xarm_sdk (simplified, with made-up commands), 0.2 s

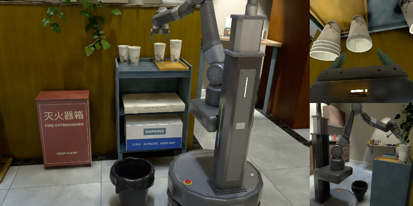R 646 210 942, 60 -9 -80, 15 99 0, 97. Base. Camera -1381 715 1229, 91 -22 -35, -22 -97 3
arm.set_servo_cartesian([645.9, 209.7, 942.2, -179.9, 37.1, 171.5])
arm.set_gripper_position(749)
base.move(0.0, 0.0, 0.0)

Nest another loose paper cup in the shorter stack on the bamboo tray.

arm.set_servo_cartesian([642.4, 234.2, 955.9, -179.7, 37.3, 178.3])
base.move(0.2, -0.2, 0.0)
